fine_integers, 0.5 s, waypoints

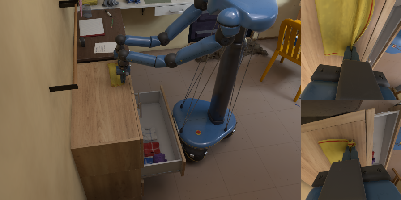R 675 -178 813, 9 0 -100, -100 0 -9, 6. L 673 7 814, 8 0 -100, -100 0 -8, 6. Base. Camera 755 1520 2124, -13 -70 -71, -98 18 1
67469,-17825,81336,-21759,21791,-934,617,67260,682,81356,-21726,21817,-839,558,0,0,0

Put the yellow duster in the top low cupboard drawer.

67453,-17941,81723,-21764,21783,-902,400,67245,741,82007,-21822,21733,-832,706,1,4,-1
